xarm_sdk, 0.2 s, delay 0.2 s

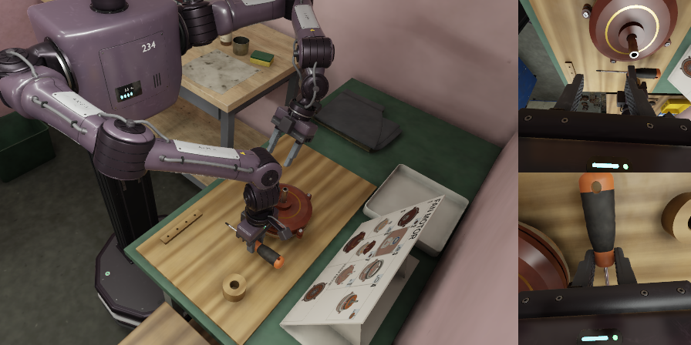R 509 63 63, 0 1 -100, 8 -100 -1, 25. L 421 223 231, 0 -44 -90, 100 0 0, 55. Base. Camera 865 -372 924, -45 53 -72, 70 71 8
right.set_servo_cartesian([509.1, 63.2, 63.5, -179.6, 0.0, 4.9])
right.set_gripper_position(195)
left.set_servo_cartesian([420.6, 222.9, 230.6, 179.9, 26.0, 89.7])
left.set_gripper_position(428)
base.move(0.0, 0.0, 0.0)

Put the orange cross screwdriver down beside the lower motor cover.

right.set_servo_cartesian([509.9, 63.4, 32.4, -179.7, -0.1, 4.3])
right.set_gripper_position(0)
left.set_servo_cartesian([420.0, 222.4, 230.1, 179.9, 26.1, 89.7])
base.move(0.0, -0.1, 0.0)
